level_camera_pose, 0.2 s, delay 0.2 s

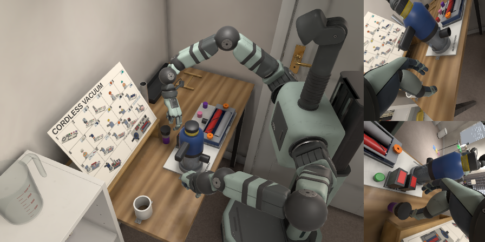R -46 950 929, -25 97 -2, 50 11 -86, 58, tips 13 4 105, 20 74 105, 5 74 105, -8 34 56. L 35 950 596, 1 100 -1, 51 -1 -86, 42, tips 12 -12 104, 19 -66 105, 5 -66 105, -9 -34 56. Base. Camera 1092, 0 71 70, 100 0 0
R488737482475597498550511414058t500500500i500500500m500500500r500500500 L509737399501600499551499414042t500500500i500500500m500500500r500500500 B500500500

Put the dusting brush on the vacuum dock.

R484740484488599503530506405058r500500501 Li500499500m500501500r500500499
